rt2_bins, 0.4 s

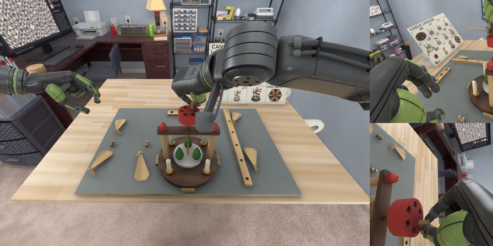R 458 -18 259, 48 -17 -86, 48 87 9, 0, tips 15 38 124, 16 56 125, 6 45 63, -10 43 56, -22 42 51. L 474 269 240, -2 -56 -83, -71 59 -38, 23, tips 14 -27 124, 24 -66 125, 6 -66 125, -10 -40 66, -21 -39 60. Base. Head 0 42. Camera 106 2 499, 74 0 -67, 0 -100 0

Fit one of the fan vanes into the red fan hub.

0 128 128 128 128 128 128 248 127 120 130 127 137 130 128 128 128 128 128 128 128 128 128 128 128 128 128 128 128 193 128 128 128 128 128 128 128 128 128 128 128 128 128 128 128 128 128 128 128 128
